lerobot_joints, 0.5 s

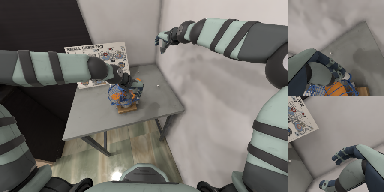R joints 147 6 22 74 2 -13 -26, 685 -73 320, 46 9 -89, 78 44 45, 48, tips 13 8 105, 20 69 105, 5 69 105, -9 34 55. L joints 144 26 49 114 29 -13 -41, 475 42 158, 0 0 -100, -70 72 0, 0, tips 13 -38 103, 20 -42 105, 5 -40 104, -8 -36 47. Torso joints 611. Base. Camera 131 2 542, 66 1 -75, 2 -100 0
{"right_j1.pos": 146.9, "right_j2.pos": 5.9, "right_j3.pos": 21.8, "right_j4.pos": 74.0, "right_j5.pos": 1.6, "right_j6.pos": -12.9, "right_j7.pos": -25.9, "right_grip.pos": 60, "right_thumb_x.pos": 12.7, "right_thumb_y.pos": 8.4, "right_thumb_z.pos": 104.6, "right_index_x.pos": 20.4, "right_index_y.pos": 69.2, "right_index_z.pos": 105.0, "right_middle_x.pos": 5.2, "right_middle_y.pos": 69.4, "right_middle_z.pos": 105.3, "right_ring_x.pos": -8.8, "right_ring_y.pos": 33.8, "right_ring_z.pos": 55.3, "left_j1.pos": 144.3, "left_j2.pos": 25.6, "left_j3.pos": 48.7, "left_j4.pos": 113.5, "left_j5.pos": 28.6, "left_j6.pos": -13.0, "left_j7.pos": -41.5, "left_grip.pos": 0, "left_thumb_x.pos": 12.9, "left_thumb_y.pos": -38.4, "left_thumb_z.pos": 103.3, "left_index_x.pos": 19.9, "left_index_y.pos": -41.8, "left_index_z.pos": 105.4, "left_middle_x.pos": 4.9, "left_middle_y.pos": -40.1, "left_middle_z.pos": 104.3, "left_ring_x.pos": -8.3, "left_ring_y.pos": -35.9, "left_ring_z.pos": 47.0, "t1.pos": 610.6, "forward.pos": 0.0, "left.pos": 0.0, "turn_left.pos": 0.0}

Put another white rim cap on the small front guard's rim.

{"right_j1.pos": 147.2, "right_j2.pos": 5.9, "right_j3.pos": 21.8, "right_j4.pos": 74.2, "right_j5.pos": 1.6, "right_j6.pos": -12.8, "right_j7.pos": -25.9, "right_grip.pos": 60, "right_thumb_x.pos": 12.8, "right_thumb_y.pos": 7.7, "right_thumb_z.pos": 104.5, "right_index_x.pos": 20.4, "right_index_y.pos": 69.4, "right_index_z.pos": 105.0, "right_middle_x.pos": 5.2, "right_middle_y.pos": 69.5, "right_middle_z.pos": 105.3, "right_ring_x.pos": -8.8, "right_ring_y.pos": 33.8, "right_ring_z.pos": 55.4, "left_j1.pos": 147.8, "left_j2.pos": 25.6, "left_j3.pos": 49.7, "left_j4.pos": 111.4, "left_j5.pos": 29.9, "left_j6.pos": -18.2, "left_j7.pos": -40.7, "left_grip.pos": 8, "left_thumb_x.pos": 12.9, "left_thumb_y.pos": -30.6, "left_thumb_z.pos": 104.6, "left_index_x.pos": 20.3, "left_index_y.pos": -50.5, "left_index_z.pos": 106.9, "left_middle_x.pos": 5.1, "left_middle_y.pos": -48.4, "left_middle_z.pos": 105.4, "left_ring_x.pos": -8.3, "left_ring_y.pos": -34.2, "left_ring_z.pos": 54.6, "t1.pos": 610.8, "forward.pos": 0.1, "left.pos": -0.1, "turn_left.pos": 0.0}
